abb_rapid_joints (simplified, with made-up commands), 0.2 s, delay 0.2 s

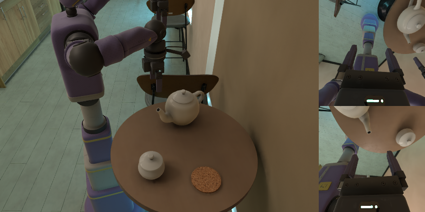R joints 2 113 11 121 116 -89 33, 249 -284 1350, 0 0 -100, 0 -100 0, 68. L joints 128 8 -102 68 127 -98 59, 351 -7 1436, 0 0 -100, 0 -100 0, 68. Torso joints 643. Camera 72 -935 1818, 21 73 -65, 96 -28 0
T_ROB_R: MoveAbsJ [2.0,112.8,11.1,121.0,115.8,-88.6,32.6], v10, fine, tool0;
T_ROB_R: g_MoveTo 68.0;
T_ROB_L: MoveAbsJ [128.1,8.1,-102.4,68.3,126.7,-98.1,58.8], v10, fine, tool0;
T_ROB_L: g_MoveTo 68.0;
Set_torso [642.8];

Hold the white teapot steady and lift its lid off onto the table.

T_ROB_R: MoveAbsJ [1.2,113.1,11.5,120.6,115.9,-88.2,32.4], v20, fine, tool0;
T_ROB_R: g_MoveTo 42.0;
T_ROB_L: MoveAbsJ [127.5,8.5,-102.0,71.6,123.5,-94.8,56.0], v80, fine, tool0;
T_ROB_L: g_MoveTo 43.0;
